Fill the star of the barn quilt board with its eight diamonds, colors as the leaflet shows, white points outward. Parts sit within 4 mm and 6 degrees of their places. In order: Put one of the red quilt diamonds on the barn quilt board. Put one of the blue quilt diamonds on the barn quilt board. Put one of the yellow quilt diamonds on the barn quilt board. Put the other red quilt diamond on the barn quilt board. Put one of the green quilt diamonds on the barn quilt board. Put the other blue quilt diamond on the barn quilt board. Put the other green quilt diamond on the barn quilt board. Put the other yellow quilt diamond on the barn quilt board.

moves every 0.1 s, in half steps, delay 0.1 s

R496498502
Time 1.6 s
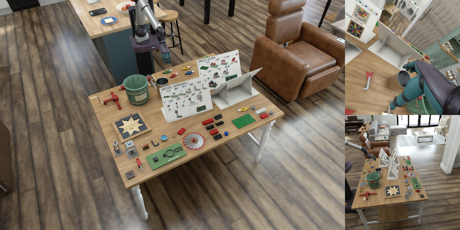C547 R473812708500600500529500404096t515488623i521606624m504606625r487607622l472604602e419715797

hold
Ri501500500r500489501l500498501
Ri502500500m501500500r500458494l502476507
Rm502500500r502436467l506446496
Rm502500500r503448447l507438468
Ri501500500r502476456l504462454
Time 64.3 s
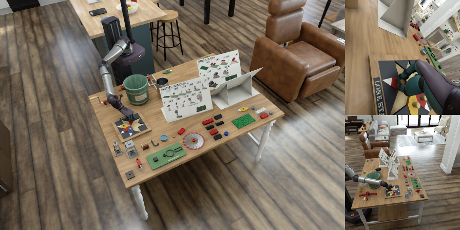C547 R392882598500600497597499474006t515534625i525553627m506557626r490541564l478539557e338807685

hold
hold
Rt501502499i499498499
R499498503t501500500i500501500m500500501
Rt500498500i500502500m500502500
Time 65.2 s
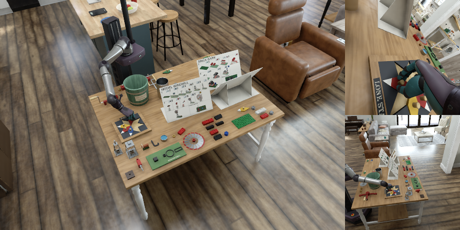C547 R392880598500600498597499474021t514527625i524561626m506564625r490541564l478539558e339807684

R554432536499506498500i500505499m500503500l501500501e471444514
R576424552498508496500l501500501e471434514
R592422564498510496500t500501500i500499500e476426515
R601424572498512496500e485420515
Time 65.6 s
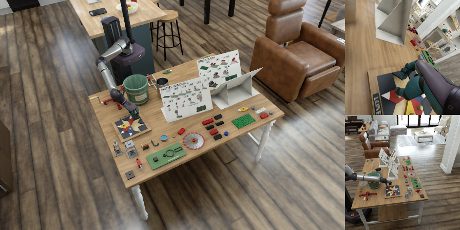C547 R402870604501600497596498471032t515524625i524570625m506570625r490541566l479539559e335798686

R604428578497512495500r500499500
R603432580497512495500
R601434584497512495500
R599434589496512493500
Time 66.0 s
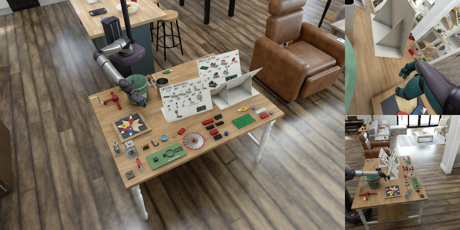C547 R419858616503600496593496464031t515524625i524570625m506570625r490540566l479539559e334784688

R595436594496512493500
R592440600496512493500
R585442606496512493500
R580448613496512493500
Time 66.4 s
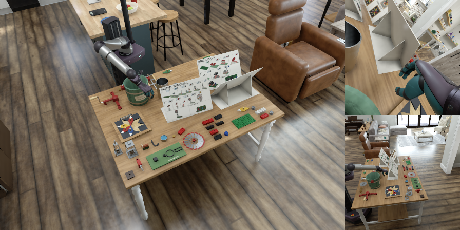C547 R435848632506600493590492457031t515524625i524570625m506570625r490540566l479539559e340765692

R573452620497512495500
R565460626498510496500
R556466631498510496500
R549474635499508498500
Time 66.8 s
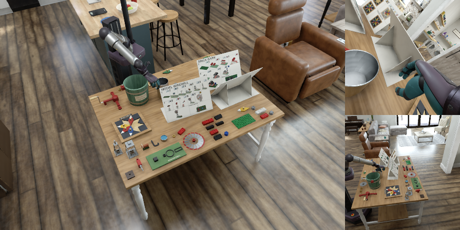C547 R447840651508599491587488452031t515524625i524570625m506570625r490540566l479539559e354742702

R544478638
R538486641
R534492641
R530502643502498499500
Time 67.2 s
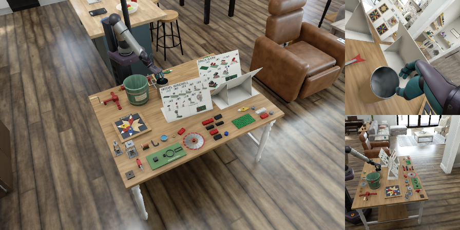C547 R455837675509599490585488449031t515524625i524570625m506570625r490540566l479539559e374725721

R530510641502496499500
R529522639503494501500
R529532637504494503500
R530544634505494504500
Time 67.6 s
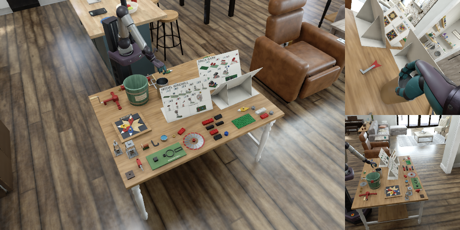C547 R460839698509599491586488451031t515524625i524570625m506570625r490540566l479539559e388718739

R531554631506496506500
R528562631506498506500
R526566627506500506500
R521570625506502506500
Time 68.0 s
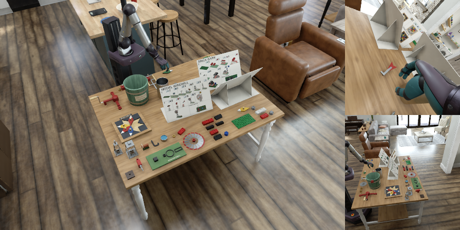C547 R465849720506600495587492452031t515524625i524570625m506570625r490540566l479539559e401719749

R516572626506504506500e592536577
R510574627506506506500
R507574624505506504500
R502572620504506503500
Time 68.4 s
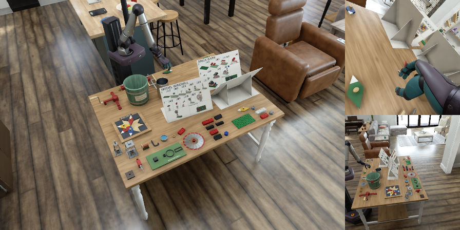C547 R468861741502600498586497450031t515524625i524570625m506570625r490540566l479539559e417725761

R501572614504506503500
R498566599502506504500
R497558582502506504500
R497544557
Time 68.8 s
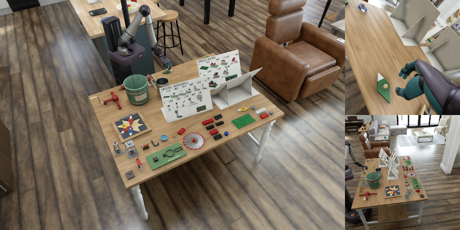C547 R469873760500600499585499447031t515524625i524570625m506570625r490540566l479539559e428734775

R497534536
R498520517
hold
hold
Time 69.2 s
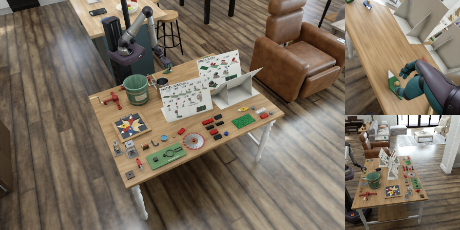C547 R468878766500600500584500446031t515524625i524570625m506570625r490540566l479539559e433739782

hold
hold
hold
R497500499
R496500497
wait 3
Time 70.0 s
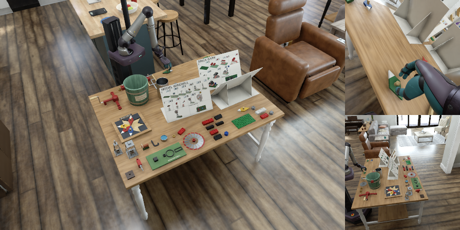C547 R468879766500600500584500446031t515524625i524570625m506570625r490540566l479539559e434740782

R496512500t500506500i500495500m500495500
R496524500
R496532500t500506500i500495500m500495500
R497530499t500505500i500495500m500495500
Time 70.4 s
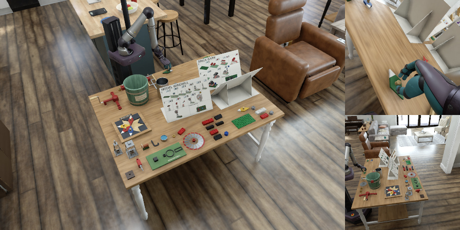C547 R468881766500600500584500446022t515529625i524566625m506565625r490540566l479539559e435741782

R497524499t500505500i500495500m500495500
R497516499t500505500i500495500m500495500
Rt500505500i500495500m500495500
Rt500506500i500495500m500495500
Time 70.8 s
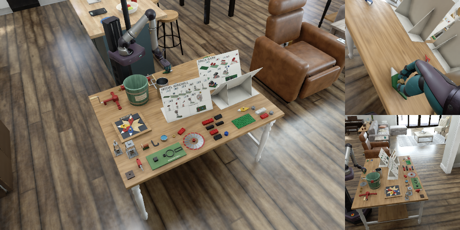C547 R468885766500600500584500446011t515534625i524560625m506560625r490540566l479539559e439746781

Rt500506500i500495500m500495500
Rt500503499i500499500m500499500
Rt500504498i499499499m500499499r500500499l500500499
R499500498
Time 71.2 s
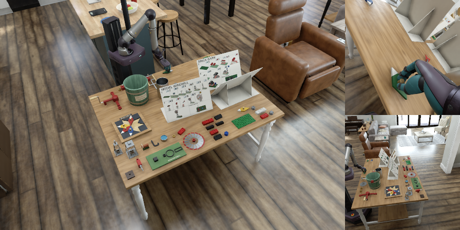C547 R468885766500600500584500446007t515535625i524557626m506557626r490540566l479539559e439746781

R498488496r500501498
R499472489l500500499
R499444473
R499422457499502498500
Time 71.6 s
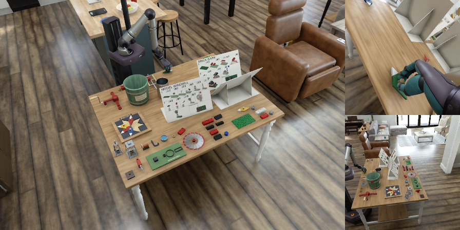C547 R468883765500600500584500446007t515536625i523558625m506558626r490541564l479539558e438744781

R498404437500504500500
R494394423
R489392410500504500500
R484394404500504500500
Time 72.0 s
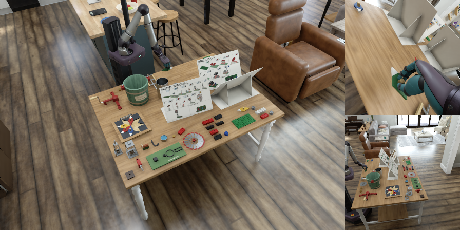C547 R468867754500600500583500444007t515536625i523558625m506558626r490541564l479539558e426732775

R476398402499506503500
R468402401
R460408399499504503500
R454412395497504504500
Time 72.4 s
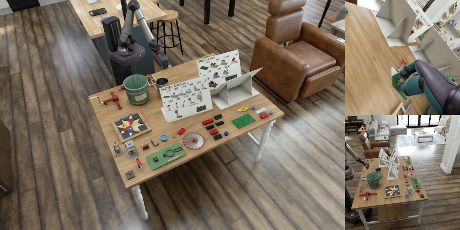C547 R464850738499600500581501442007t515536625i523558625m506558626r490541564l479539558e408720770

R450418393497506504500
R449420394497506504500
R446424393497506504500
R444426389498506505500
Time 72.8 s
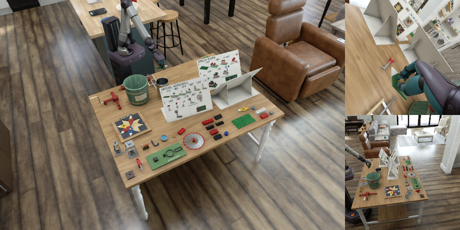C547 R457836720497600499580502440007t515536625i523558625m506558626r490541564l479539558e393716771

R445430387498508505500
R445434382497508506500
R447442378497508506500
R450448375497508506500
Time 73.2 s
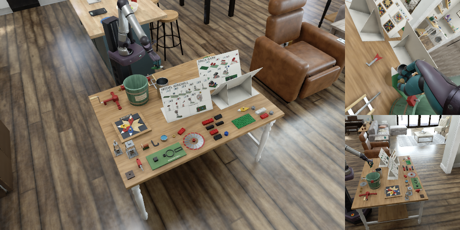C547 R448824701494600498577503436007t515536625i523558625m506558626r490541564l479539558e386714770

R454460370498508508500
R456472366498508508500e573516462
R460488365497508506500e588524447
R464502364497508506500
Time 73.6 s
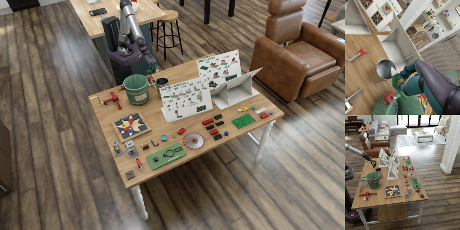C547 R440818679489599497574506433007t515536625i523558625m506558626r490541564l479539558e393715765

R464518364497508506500
R465532366498508505500
R465544369497508504500
R465552373497508504500
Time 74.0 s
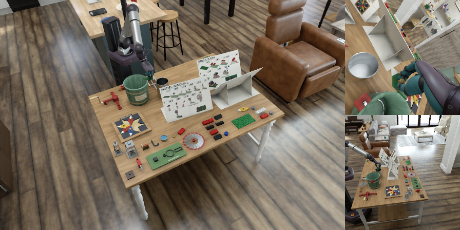C547 R435821657485599497570508430007t515536625i523558625m506558626r490541564l479539558e408721752

R463560379e543560387
R461566382497506504500
R458572386
R457576389498504501500
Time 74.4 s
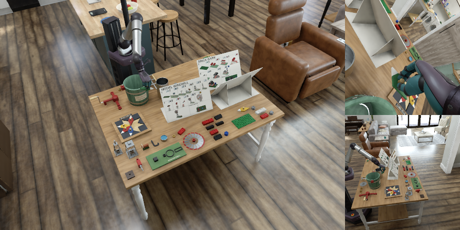C547 R429832636483598497568510427007t515536625i523558625m506558626r490541564l479539558e416731733

R456578390498504501500
R455580393
R454582395e490590398
R453584398498502501500
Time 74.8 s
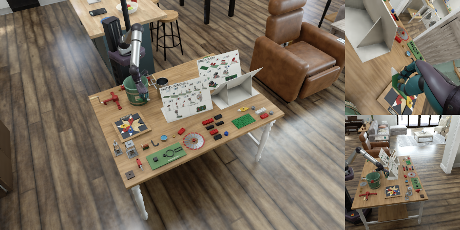C547 R422845617482598497566510426007t515536625i523558625m506558626r490541564l479539558e416744714

R453584398
R452586401
R454584404497502499500
R455584410
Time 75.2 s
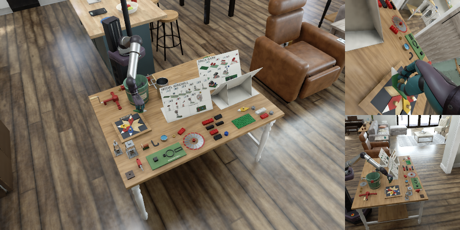C547 R414860600481598498566511425007t515536625i523558625m506558626r490541564l479539558e413761698

R463576424
R472566440
R482550462
R489536476
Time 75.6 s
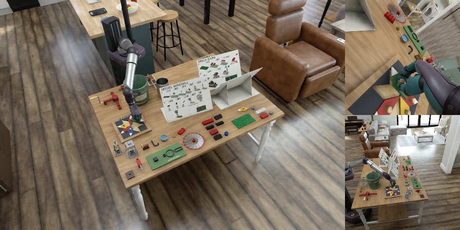C547 R407873587481598498565511425007t515536625i523558625m506558626r490541564l479539558e405778687

R496520489
R498508496
hold
hold
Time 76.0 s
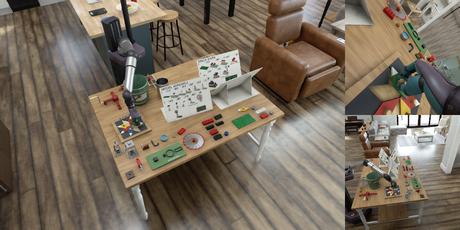C547 R406876585481598497565510425007t515536625i523558625m506558626r490541564l479539558e403784684

hold
hold
R502496504
hold
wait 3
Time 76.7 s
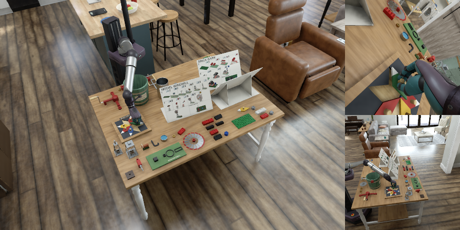C547 R407876585481598497565510425007t515536625i523558625m506558626r490541564l479539558e403784684

R502500504503500505500
R504502503503498510500
R505508504503498510500
R504514503
R506514503
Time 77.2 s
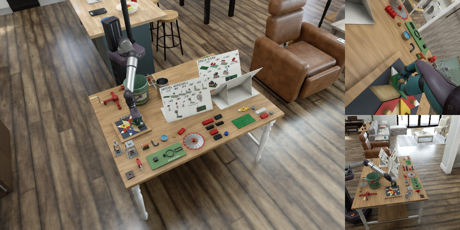C547 R407877585478597498565513425007t515536625i523558625m506558626r490541564l479539558e404785685

R511510503500500496500
R505508502502500483500e482512492
R495512503502500471500
R487516501504500466500
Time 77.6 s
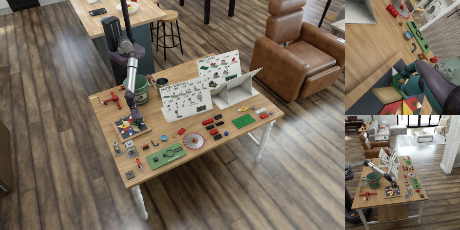C547 R409879585479598498566513426007t515536625i523558625m506557626r490541564l479539558e404787684

R488516502502500467500
R492510502501500477500
hold
hold
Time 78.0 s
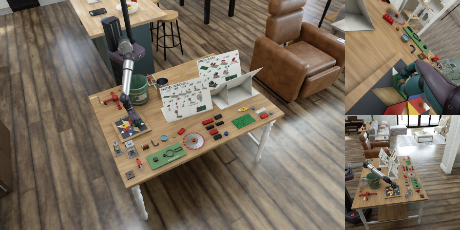C547 R407882585497600500567502426007t515536625i523557625m506557625r490541564l479539558e395789681

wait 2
R501500502t500502500i500499500
R501498502t501500500i500499500m500499500
Rt500498500i500502500m500502500
R499496503t500496500i500505500m500505500
R501484506t500489500i500512500m500512500r500500501
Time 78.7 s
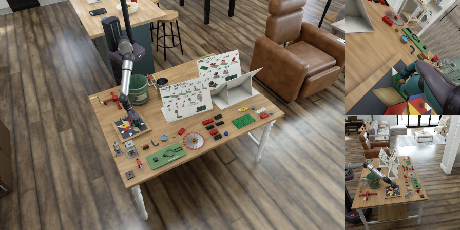C547 R407882585499600500567501426008t515535625i523558625m506558626r490541564l479539558e394789681

R506468515500498500500t500487500m500511500l500500501
R518448533500494500500t500492500r500500502
R533434557500488500500i500502500m500502500l500500501
R549426580500482500500t501501500l500500501
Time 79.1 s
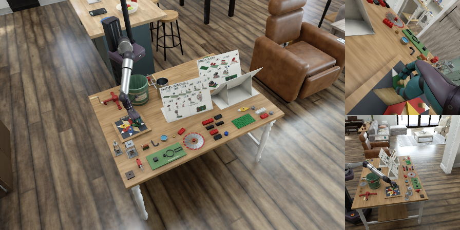C547 R408878587499600500568501426031t514523625i523569625m506569626r490541565l479539558e396784682

R557426596500478500500
R564430609500476500500e540394560
R566432612501476502500
R567434614503476501500
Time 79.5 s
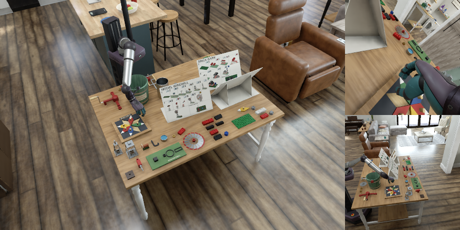C547 R417866601499600500575500434030t515524625i523569625m506569626r490541566l478539559e401765690

R567434614503476501500
R567434614502476499500
R565436615502474499500
R563438616502474499500e515426576
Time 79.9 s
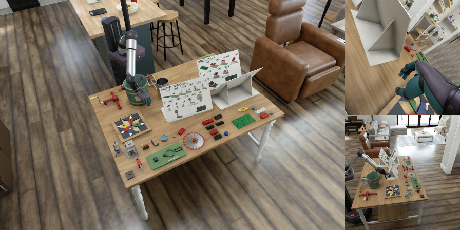C547 R429855620499600500584501445030t515524625i523569625m506569626r490541566l478539559e405749702

R563440616502476499500e514432579
R564444617502476499500e510436581
R564448620500476500500e503442580
R563456623500476500500
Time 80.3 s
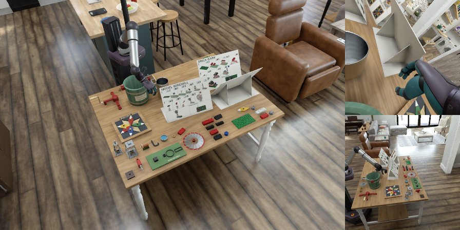C547 R439845639499600500591500458030t515524625i523569625m506569626r490541566l478539559e407737715

R562462626500476500500
R560470627502476499500
R560478629503476501500
R560486629503476501500
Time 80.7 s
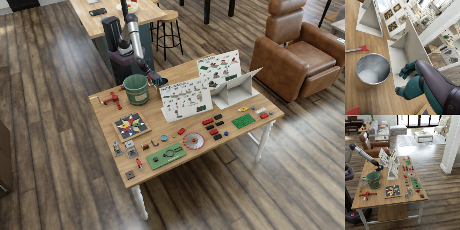C547 R450838660500600499596500471030t515524625i523569625m506569626r490541566l478539559e406728728

R560494629502476499500e497474557
R558502630500476500500
R558508630500476500500
R558512630500476500500
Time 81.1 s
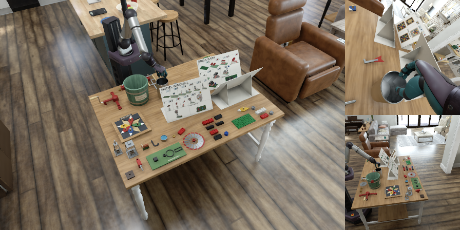C547 R460837682499600500599500484030t515524625i523569625m506569626r490541566l478539559e405723738

R558518630502476499500
R558520630502476499500
R558524630502478499500
R557526629500476500500e522504524
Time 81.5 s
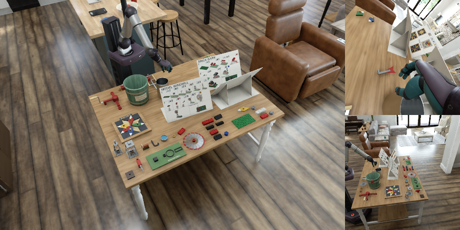C547 R471840703499600500600501498030t515524625i523569625m506569626r490541566l478539559e405722744

R557526629500478500500e528508521
R555526625500478500500e531510519
R551526618501478497500e531512515
R544522601501480497500e532512512
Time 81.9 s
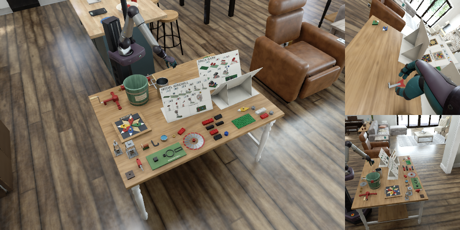C547 R480845725499600500599501511030t515524625i523569625m506569626r490541566l478539559e409723747

R535518585501484497500e528512510
R526512561500490500500e520508507
R516508541500494500500e514508504
R508504523500496500500
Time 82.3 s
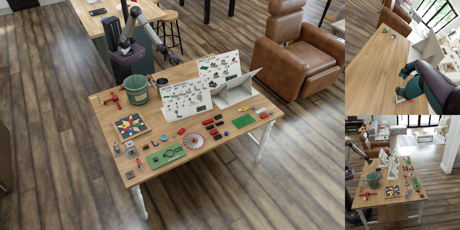C547 R487848740500600500598500521030t515524625i523569625m506569626r490541566l478539559e414725749

hold
hold
hold
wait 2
R496498497
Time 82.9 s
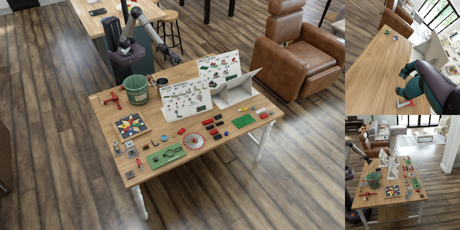C547 R489849743500600500597500523030t515524625i523569625m506569626r490541566l478539559e414725750

R495498498
hold
hold
R497500499
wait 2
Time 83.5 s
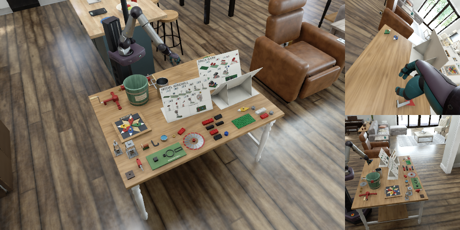C547 R488849743500600500597500523030t515524625i523569625m506569626r490541566l478539559e414725749

B501501500
B506506502
B516515505
B527526509
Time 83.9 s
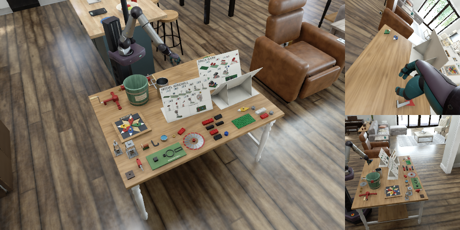C547 R489849743500600500597500523030t515524625i523569625m506569626r490541566l478539559e416725749

B536535511
B541540513
B542541513
B539539513
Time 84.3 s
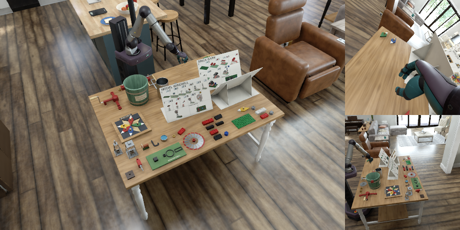C547 R510849746500600500597500526030t515524625i523569625m506569626r490541566l478539559e436725750

B532533511
B523523508
B512512504
hold
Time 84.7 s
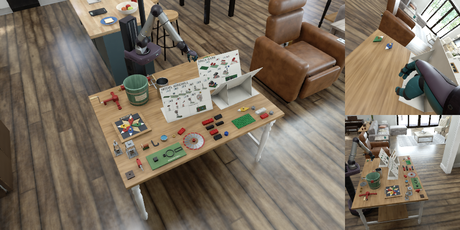C547 R531849751499600500596501529030t515524625i523569625m506569626r490541566l478539559e456725753

hold
hold
hold
hold
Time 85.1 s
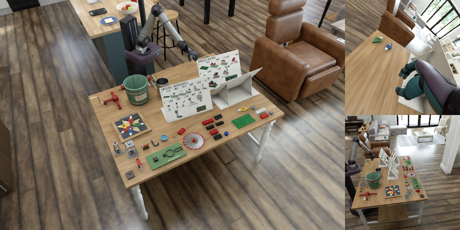C547 R531849751500600500596500529030t515524625i523569625m506569626r490541566l478539559e457725753

hold
hold
R511502512
R529508528
